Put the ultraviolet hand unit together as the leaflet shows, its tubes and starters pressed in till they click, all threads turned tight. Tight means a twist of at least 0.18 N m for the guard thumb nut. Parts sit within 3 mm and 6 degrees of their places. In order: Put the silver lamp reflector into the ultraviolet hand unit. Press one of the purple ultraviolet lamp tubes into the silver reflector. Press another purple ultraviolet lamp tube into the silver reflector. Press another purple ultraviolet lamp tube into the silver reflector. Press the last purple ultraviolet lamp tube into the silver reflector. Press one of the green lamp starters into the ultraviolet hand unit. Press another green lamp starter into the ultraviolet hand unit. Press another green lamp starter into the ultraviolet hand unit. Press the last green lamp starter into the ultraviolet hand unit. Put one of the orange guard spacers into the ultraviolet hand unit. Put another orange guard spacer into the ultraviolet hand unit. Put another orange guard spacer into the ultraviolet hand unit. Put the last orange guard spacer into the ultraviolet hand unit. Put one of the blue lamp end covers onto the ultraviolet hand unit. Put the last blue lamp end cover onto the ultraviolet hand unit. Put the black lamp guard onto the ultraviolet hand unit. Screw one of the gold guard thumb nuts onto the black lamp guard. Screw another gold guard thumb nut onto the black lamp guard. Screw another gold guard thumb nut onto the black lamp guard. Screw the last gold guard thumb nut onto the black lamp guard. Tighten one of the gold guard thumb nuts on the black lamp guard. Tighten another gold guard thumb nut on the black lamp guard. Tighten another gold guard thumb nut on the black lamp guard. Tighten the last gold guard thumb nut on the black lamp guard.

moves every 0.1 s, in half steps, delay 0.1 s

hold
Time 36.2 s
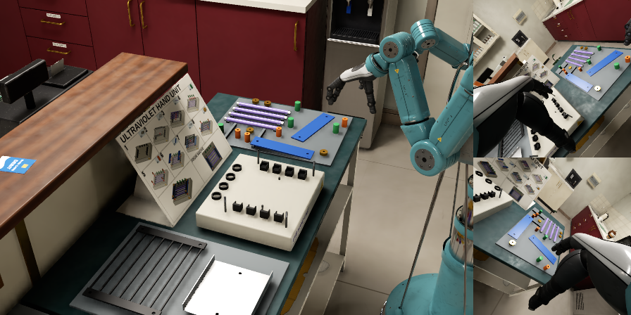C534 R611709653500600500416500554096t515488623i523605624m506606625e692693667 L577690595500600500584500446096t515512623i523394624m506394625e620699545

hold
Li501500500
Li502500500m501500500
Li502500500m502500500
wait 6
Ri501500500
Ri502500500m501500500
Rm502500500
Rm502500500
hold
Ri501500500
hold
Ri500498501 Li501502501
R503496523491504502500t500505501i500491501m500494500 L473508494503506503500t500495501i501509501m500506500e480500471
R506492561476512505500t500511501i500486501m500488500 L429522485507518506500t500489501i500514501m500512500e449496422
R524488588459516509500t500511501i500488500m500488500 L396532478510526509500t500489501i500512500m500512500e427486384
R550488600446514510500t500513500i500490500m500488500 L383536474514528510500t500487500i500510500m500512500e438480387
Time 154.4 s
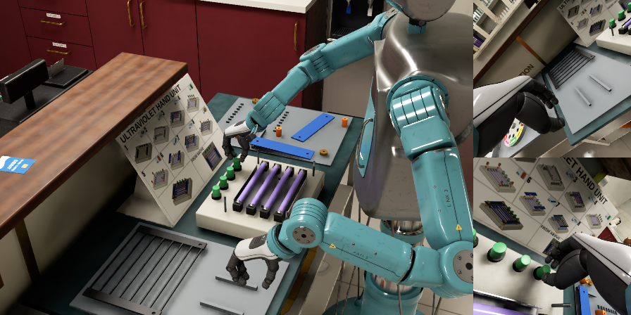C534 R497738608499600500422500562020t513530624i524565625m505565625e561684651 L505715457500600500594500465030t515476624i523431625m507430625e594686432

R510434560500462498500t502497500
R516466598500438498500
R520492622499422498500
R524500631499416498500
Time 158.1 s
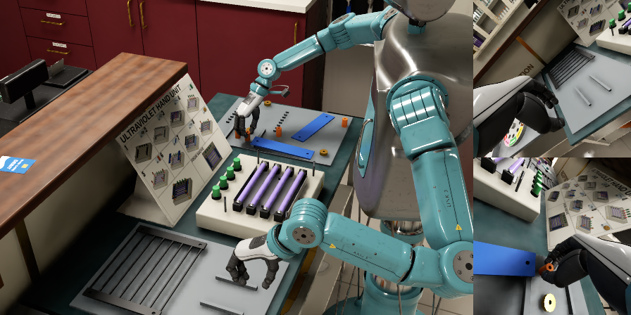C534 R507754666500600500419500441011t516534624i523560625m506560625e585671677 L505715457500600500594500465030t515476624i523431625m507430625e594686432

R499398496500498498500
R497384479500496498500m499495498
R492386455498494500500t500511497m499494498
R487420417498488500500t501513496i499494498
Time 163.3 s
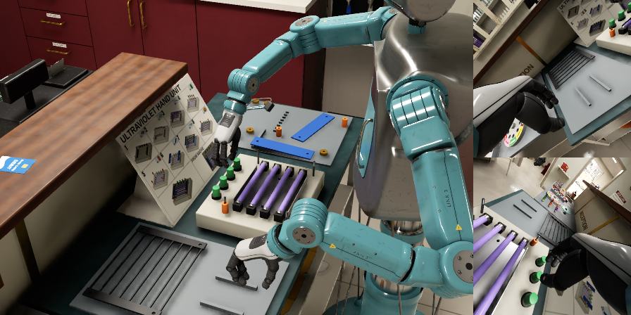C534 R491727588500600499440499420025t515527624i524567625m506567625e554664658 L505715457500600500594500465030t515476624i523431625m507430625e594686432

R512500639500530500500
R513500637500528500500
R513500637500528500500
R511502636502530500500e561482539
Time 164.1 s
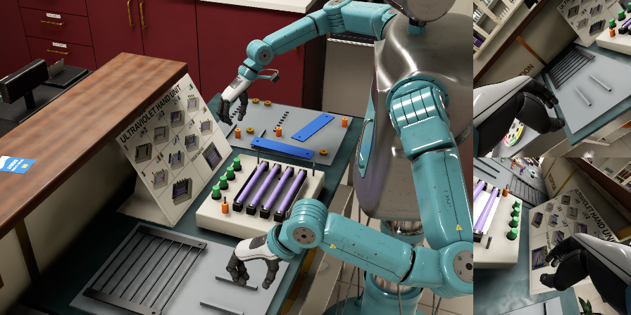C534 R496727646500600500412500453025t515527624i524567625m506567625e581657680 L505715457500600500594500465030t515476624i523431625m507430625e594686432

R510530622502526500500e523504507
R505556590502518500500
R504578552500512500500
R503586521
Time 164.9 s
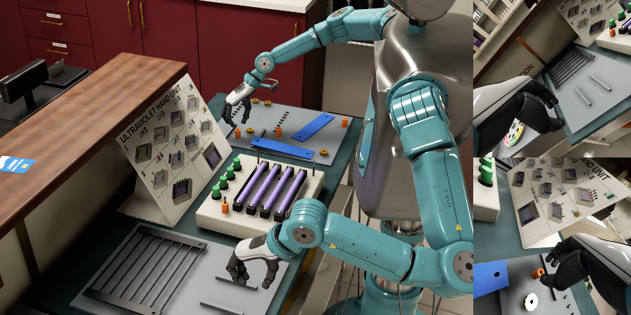C534 R498748673500600499404500472025t515527624i524567625m506567625e583666678 L505715457500600500594500465030t515476624i523431625m507430625e594686432

hold
hold
hold
R500516498
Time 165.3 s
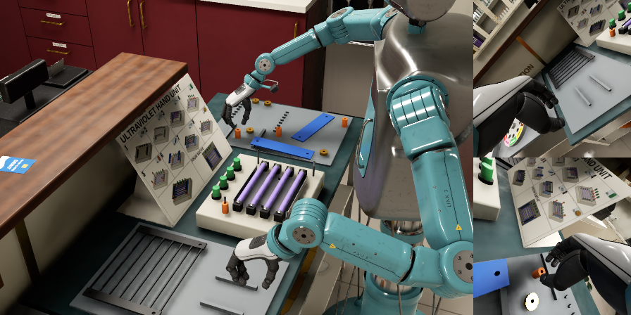C534 R498749673500600500404500472025t515527624i524567625m506567625e583666678 L505715457500600500594500465030t515476624i523431625m507430625e594686432

R500532498
R500538498
R498532500t500501500m500498500
R500520500t500504500i500494500m500496500
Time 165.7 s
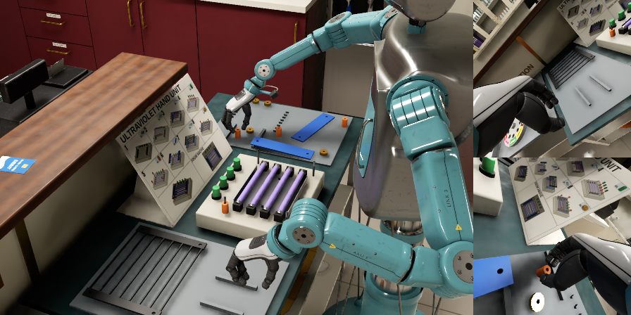C534 R498755673500600500404500472025t515527624i524567625m506567625e582670676 L505715457500600500594500465030t515476624i523431625m507430625e594686432

Ri500492500m500496500
Ri500497500m500496500
Rt500503500i499497500m500496500
Rm500496500
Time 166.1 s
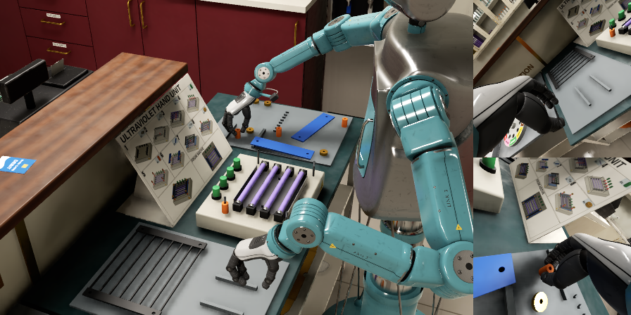C534 R498756673500600500404500472016t515531624i524561625m506563625e582671675 L505715457500600500594500465030t515476624i523431625m507430625e594686432

Rt500503500
Rt500501500i500501500m500499500
Rt500507498i500498499m500497498
Rt501513496i499495498m500494497
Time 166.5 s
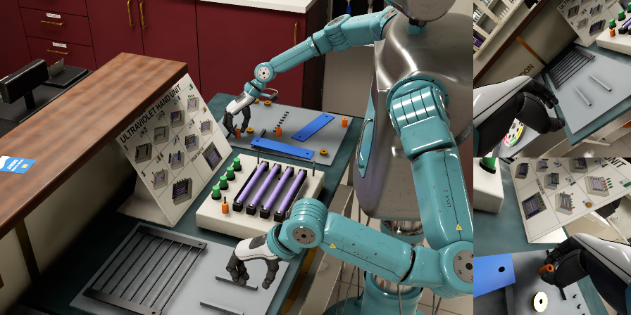C534 R498756673500600500404500472014t516532624i524560625m506561625e582671675 L505715457500600500594500465030t515476624i523431625m507430625e594686432

R500498500t501514495i499494498
R500482500m500493497
R500458500i499494498
R500424500e514448526
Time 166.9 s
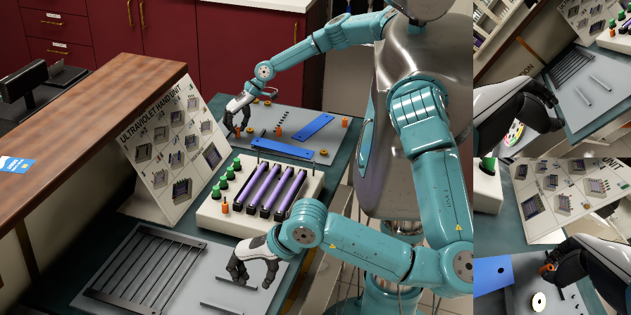C534 R498754673500600500404500472010t516534623i523559624m506560625e582670676 L505715457500600500594500465030t515476624i523431625m507430625e594686432

R500398498
R504384482500498500500
R510388457499494498500
R518418422499490498500
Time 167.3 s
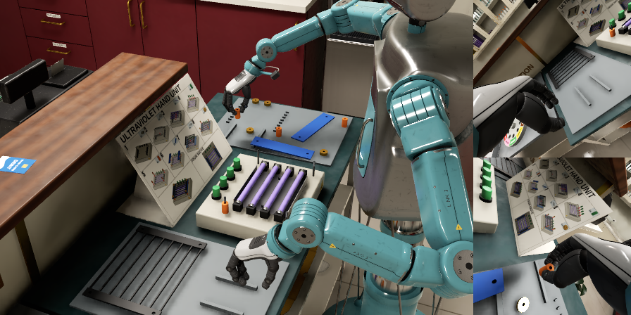C534 R499733670500600500404500471010t516534623i523559624m506560625e587659681 L505715457500600500594500465030t515476624i523431625m507430625e594686432

R524454391500486500500
R528482373500482500500
R529494367498482500500
R530502365498482500500e475508492
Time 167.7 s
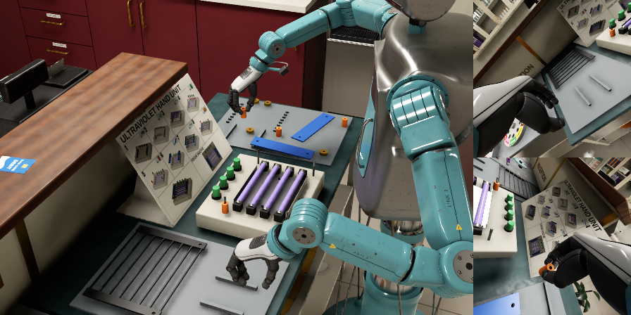C534 R504724648500600501408500461010t516534623i523559624m506560625e590654683 L505715457500600500594500465030t515476624i523431625m507430625e594686432

R530502365498482500500
R529500367498482500500
R529500367500482500500
R529500367500482500500
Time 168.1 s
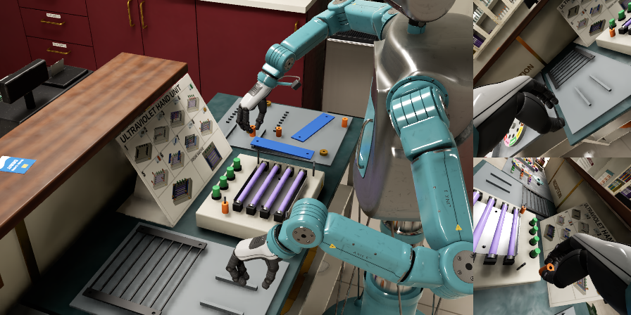C534 R511724620500600500414500449010t516534623i523559624m506560625e584657681 L505715457500600500594500465030t515476624i523431625m507430625e594686432

R529500367498484500500
R529500369498484500500e433534451
R529500369500482500500e428534440
R529500367500482500500e426536429
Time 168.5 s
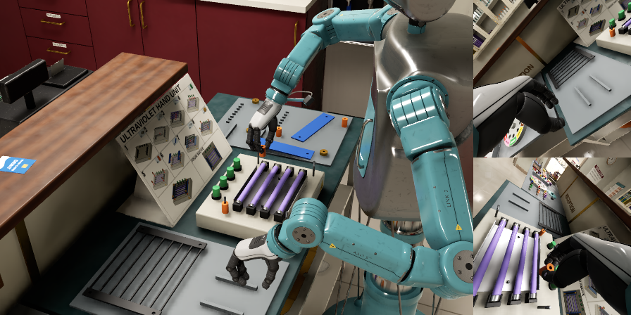C534 R517724592500600500421500439010t516534623i523559624m506560625e571665673 L505715457500600500594500465030t515476624i523431625m507430625e594686432

R529500367498482500500e429538419
R529500367498482500500e431534410
R529500369500482500500t500511497m500492497
R531500370500482500500
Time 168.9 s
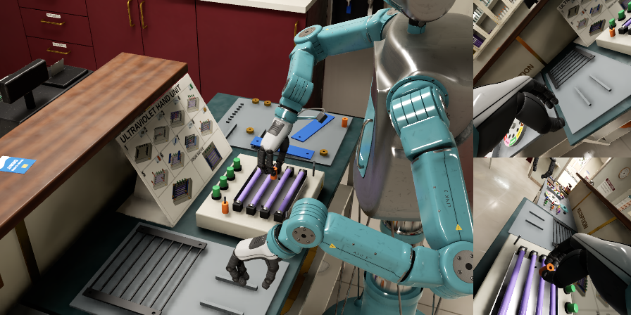C534 R523724564500600500429500429010t516534623i523559624m506560625e556672656 L505715457500600500594500465030t515476624i523431625m507430625e594686432

R529502375500484500500
R523514403500488500500
R515524438500492502500
R507520471498496501500
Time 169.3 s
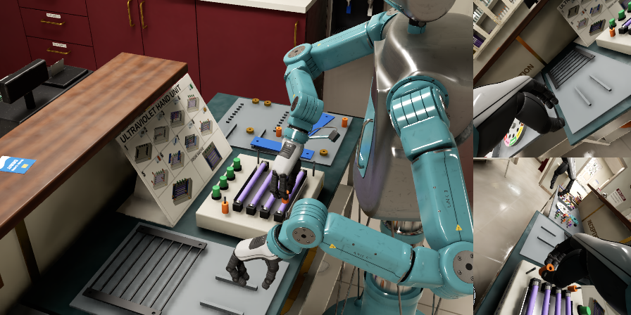C534 R529726541500600501437501423010t516534624i523558624m507560625e547678635 L505715457500600500594500465030t515476624i523431625m507430625e594686432

R502508492498498500500
Rt500513496i500496499m499493497
hold
hold
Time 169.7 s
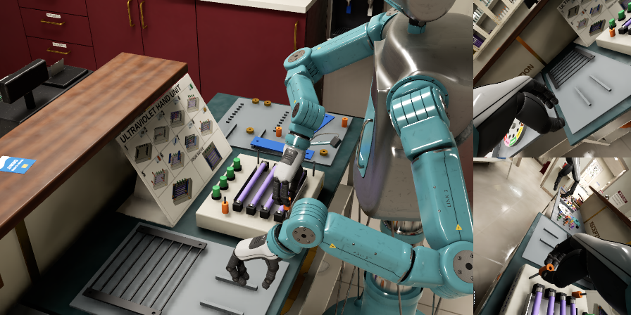C534 R529728539500600500438500422010t516534624i524559624m507560625e547680632 L505715457500600500594500465030t515476624i523431625m507430625e594686432

R500510500
R500522500
R500524500e502504499
R498518500
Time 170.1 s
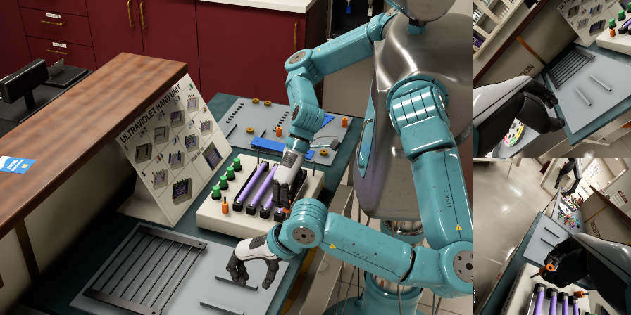C534 R529730539500600500438500422010t516534624i524559625m506560625e548681632 L505715457500600500594500465030t515476624i523431625m507430625e594686432

R498510500
hold
hold
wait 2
R500530500
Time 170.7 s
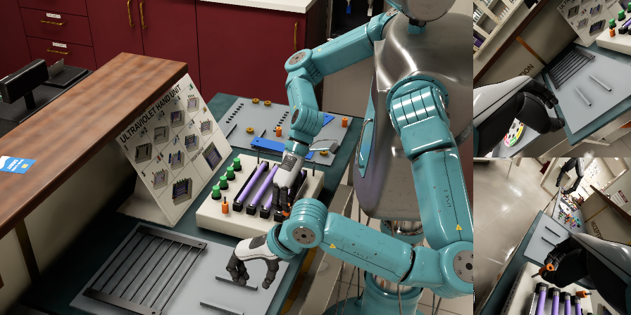C534 R529732539500600500438500422010t516534624i524559625m506560625e548681632 L505715457500600500594500465030t515476624i523431625m507430625e594686432

R500558500
R500562500
R500544500t500509497i499497499m500494498
R500522500t500503499i500499500m500498499
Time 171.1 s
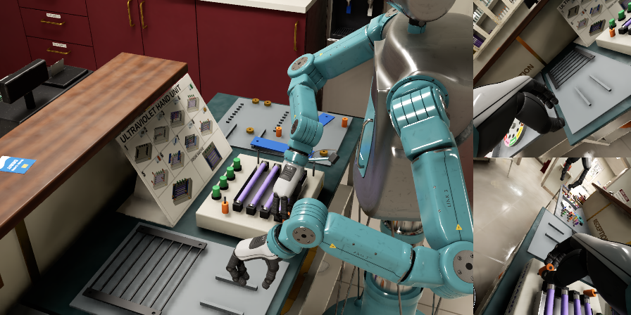C534 R529741539500600500438500422010t516534624i524559624m506560625e551685631 L505715457500600500594500465030t515476624i523431625m507430625e594686432

R500504500t500499500i500501500m500501500
R500488500t500499500i500502500m500501500
R500472502t500499500i500502500m500502500
R500448502t500498500i500503500m500502500
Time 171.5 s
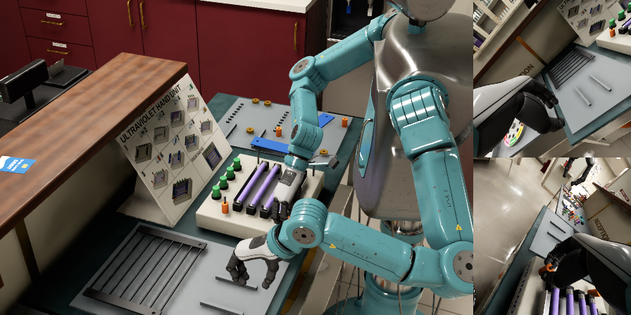C534 R529743539500600500438500422013t516532624i524560625m506561625e551686631 L505715457500600500594500465030t515476624i523431625m507430625e594686432

R500432508e479464511
R502434544t500496500i500504500m500504500
R504450587t500496500i500504500m500504500
R505474618500498500500i500504501
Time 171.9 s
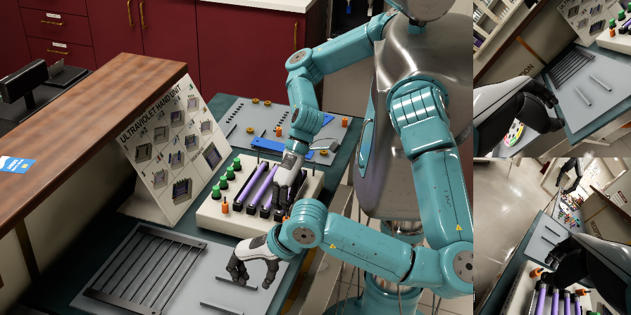C534 R529731543500600500438500422018t516530624i524563625m506564625e549680635 L505715457500600500594500465030t515476624i523431625m507430625e594686432

R505492627
R505500628502496499500e564454612
R506500629e572446605
R506500631500498500500e582444596
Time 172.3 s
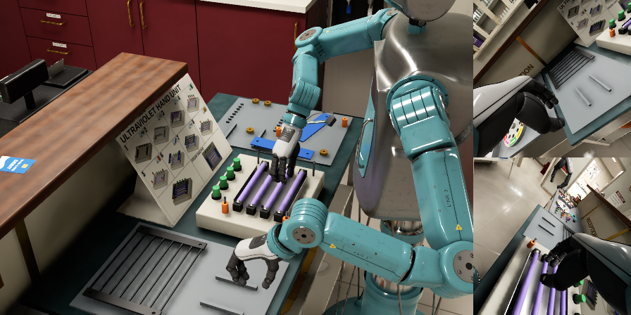C534 R530727568500600500439500421025t515527624i524567626m506567625e559672659 L505715457500600500594500465030t515476624i523431625m507430625e594686432

R506502631500498500500
R504500630
R504500630500498498500
R504500630500496498500
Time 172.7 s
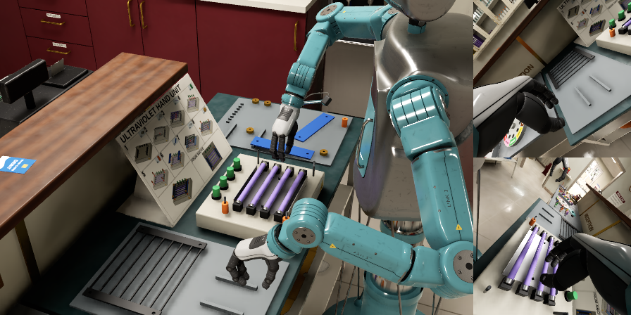C534 R531727595500600500440500420025t515527624i524567626m506567625e577661677 L505715457500600500594500465030t515476624i523431625m507430625e594686432

R506500631
R506502631
R506502629500498500500
R505500628500496500500
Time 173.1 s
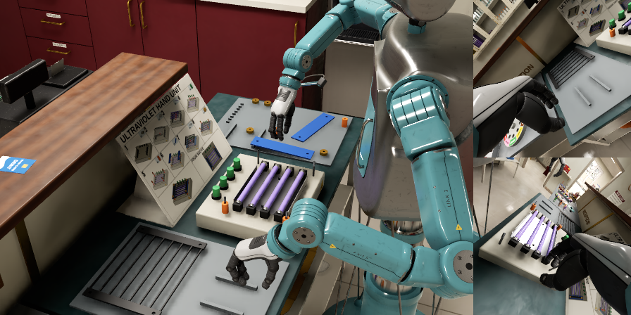C534 R532727623500600500442500419025t515527624i524567626m506567625e596651685 L505715457500600500594500465030t515476624i523431625m507430625e594686432

R506500629
R506500629502496500500
R505504628
R504516622500496500500
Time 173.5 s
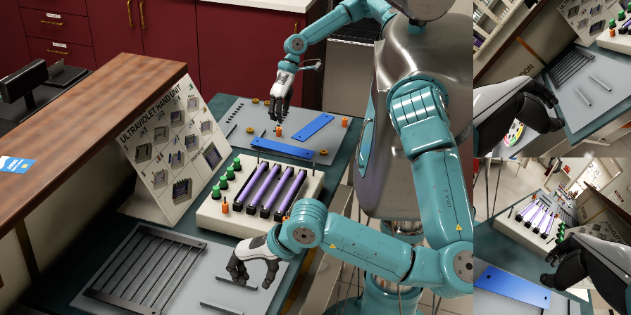C534 R533727650500600500443500418025t515527624i524567626m506567625e607648687 L505715457500600500594500465030t515476624i523431625m507430625e594686432

R505532608
R503558575e470516497
R502578544
R500584518
